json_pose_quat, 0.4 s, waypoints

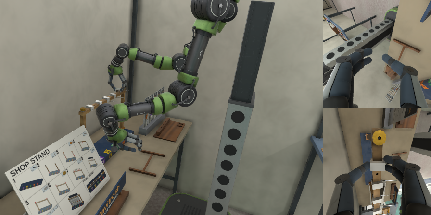R 606 13 337, -22 -5 -98, -96 -14 22, 28, tips 0 -22 145, 12 23 147, -12 23 146. L 279 405 216, -61 -51 -61, 74 -8 -66, 22, tips 0 20 145, 12 -19 147, -12 -19 146. Base. Camera -123 1290 794, 30 -88 -36, -93 -36 10
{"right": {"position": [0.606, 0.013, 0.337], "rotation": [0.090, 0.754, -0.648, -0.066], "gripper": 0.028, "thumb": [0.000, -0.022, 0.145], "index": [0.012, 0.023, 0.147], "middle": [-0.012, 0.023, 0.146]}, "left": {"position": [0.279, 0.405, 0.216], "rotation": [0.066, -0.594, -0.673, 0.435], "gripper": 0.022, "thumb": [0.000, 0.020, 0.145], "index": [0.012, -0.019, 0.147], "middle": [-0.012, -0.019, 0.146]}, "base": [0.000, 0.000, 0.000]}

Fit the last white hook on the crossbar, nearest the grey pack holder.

{"right": {"position": [0.600, 0.012, 0.330], "rotation": [0.029, 0.757, -0.653, -0.001], "gripper": 0.013, "thumb": [0.000, -0.017, 0.144], "index": [0.012, 0.020, 0.146], "middle": [-0.012, 0.017, 0.145]}}
